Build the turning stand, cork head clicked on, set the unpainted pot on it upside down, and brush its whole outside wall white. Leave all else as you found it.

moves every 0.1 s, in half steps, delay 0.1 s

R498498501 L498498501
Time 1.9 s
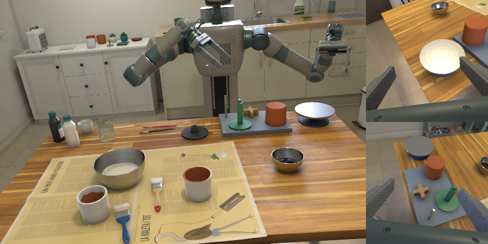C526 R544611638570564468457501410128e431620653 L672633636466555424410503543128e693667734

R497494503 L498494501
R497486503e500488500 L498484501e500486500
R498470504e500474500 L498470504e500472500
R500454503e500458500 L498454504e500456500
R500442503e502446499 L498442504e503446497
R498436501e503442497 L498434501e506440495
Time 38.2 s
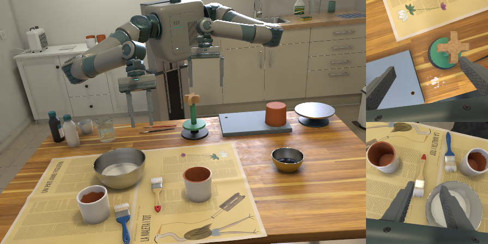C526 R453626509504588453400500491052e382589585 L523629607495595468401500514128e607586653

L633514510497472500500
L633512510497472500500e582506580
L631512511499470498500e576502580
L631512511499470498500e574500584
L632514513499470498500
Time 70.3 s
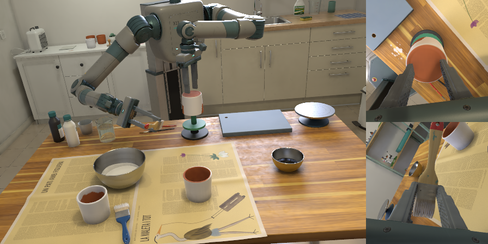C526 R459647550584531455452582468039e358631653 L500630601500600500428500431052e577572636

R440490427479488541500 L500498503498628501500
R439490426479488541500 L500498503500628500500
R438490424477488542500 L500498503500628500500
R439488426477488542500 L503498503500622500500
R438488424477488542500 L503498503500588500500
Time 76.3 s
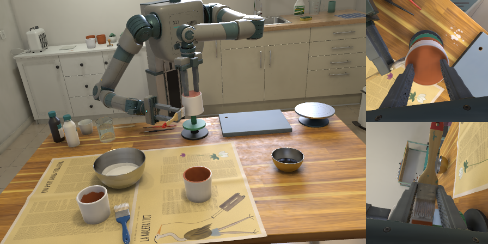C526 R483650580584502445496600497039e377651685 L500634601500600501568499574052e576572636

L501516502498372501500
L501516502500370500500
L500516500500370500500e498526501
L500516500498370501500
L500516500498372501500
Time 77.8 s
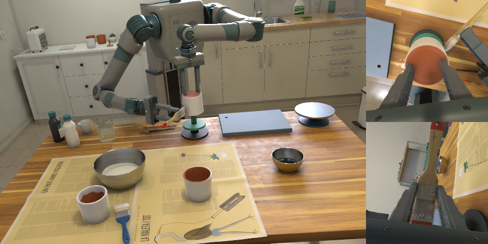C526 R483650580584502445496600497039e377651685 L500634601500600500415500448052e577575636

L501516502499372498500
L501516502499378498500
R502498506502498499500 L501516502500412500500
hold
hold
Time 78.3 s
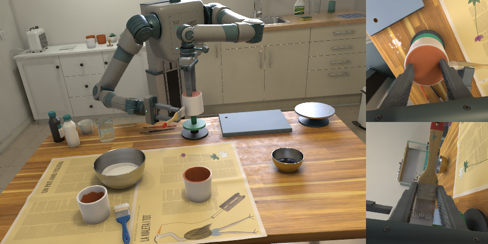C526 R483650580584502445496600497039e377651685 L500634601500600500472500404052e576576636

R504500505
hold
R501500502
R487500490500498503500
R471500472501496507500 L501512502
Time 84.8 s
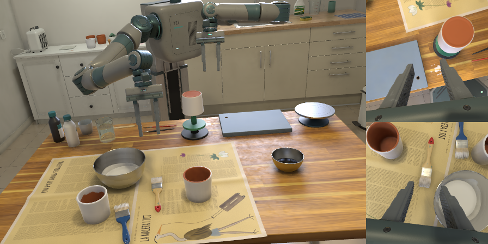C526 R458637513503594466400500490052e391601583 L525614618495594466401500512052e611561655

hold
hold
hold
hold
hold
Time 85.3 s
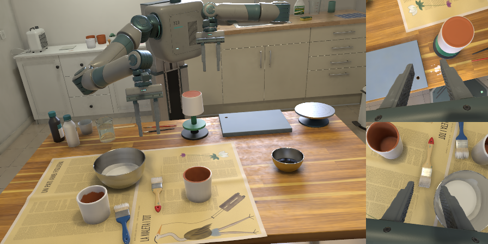C526 R458637513503594466400500490052e391601583 L525614618495594466401500512052e611561655

hold
hold
hold
hold
hold
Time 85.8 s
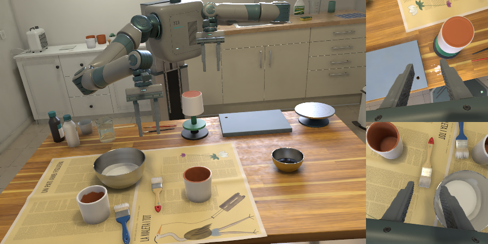C526 R458637513503594466400500490052e391601583 L525614618495594466401500512052e611561655

done
